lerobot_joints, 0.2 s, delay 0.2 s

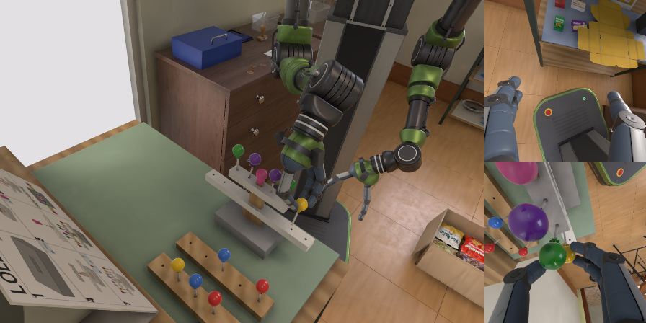R joints -21 11 102 -27 -82 -119, 580 -62 974, 14 19 -97, -78 63 1, 15, tips 0 -16 144, 12 16 146, -12 17 146. L joints 0 -30 85 65 -67 23, 255 83 705, 44 -33 -84, -38 -91 16, 126, tips 0 75 145, 12 -74 147, -12 -74 147. Torso joints 710. Base. Camera 1063 -89 1455, -74 -16 -65, -29 95 10
{"right_j1.pos": -21.1, "right_j2.pos": 11.5, "right_j3.pos": 101.6, "right_j4.pos": -27.5, "right_j5.pos": -81.7, "right_j6.pos": -118.5, "right_grip.pos": 12, "right_thumb_x.pos": 0.0, "right_thumb_y.pos": -16.1, "right_thumb_z.pos": 144.4, "right_index_x.pos": 11.5, "right_index_y.pos": 15.6, "right_index_z.pos": 146.2, "right_middle_x.pos": -11.5, "right_middle_y.pos": 16.6, "right_middle_z.pos": 146.1, "left_j1.pos": 0.0, "left_j2.pos": -30.1, "left_j3.pos": 84.9, "left_j4.pos": 65.5, "left_j5.pos": -67.2, "left_j6.pos": 23.1, "left_grip.pos": 100, "left_thumb_x.pos": 0.0, "left_thumb_y.pos": 75.2, "left_thumb_z.pos": 145.4, "left_index_x.pos": 11.5, "left_index_y.pos": -74.1, "left_index_z.pos": 146.5, "left_middle_x.pos": -11.5, "left_middle_y.pos": -74.1, "left_middle_z.pos": 146.5, "t1.pos": 709.9, "forward.pos": 0.0, "left.pos": 0.0, "turn_left.pos": 0.0}

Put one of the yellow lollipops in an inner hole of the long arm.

{"right_j1.pos": -20.8, "right_j2.pos": 11.4, "right_j3.pos": 101.2, "right_j4.pos": -26.7, "right_j5.pos": -81.4, "right_j6.pos": -118.4, "right_grip.pos": 0, "right_thumb_x.pos": 0.0, "right_thumb_y.pos": 1.9, "right_thumb_z.pos": 136.4, "right_index_x.pos": 11.5, "right_index_y.pos": 0.3, "right_index_z.pos": 139.8, "right_middle_x.pos": -11.5, "right_middle_y.pos": -0.2, "right_middle_z.pos": 139.3, "left_j1.pos": 0.0, "left_j2.pos": -30.1, "left_j3.pos": 84.9, "left_j4.pos": 65.5, "left_j5.pos": -67.2, "left_j6.pos": 23.0, "left_grip.pos": 100, "left_thumb_x.pos": 0.0, "left_thumb_y.pos": 75.2, "left_thumb_z.pos": 145.4, "left_index_x.pos": 11.5, "left_index_y.pos": -74.1, "left_index_z.pos": 146.5, "left_middle_x.pos": -11.5, "left_middle_y.pos": -74.1, "left_middle_z.pos": 146.5, "t1.pos": 709.9, "forward.pos": 0.1, "left.pos": -0.1, "turn_left.pos": 0.0}
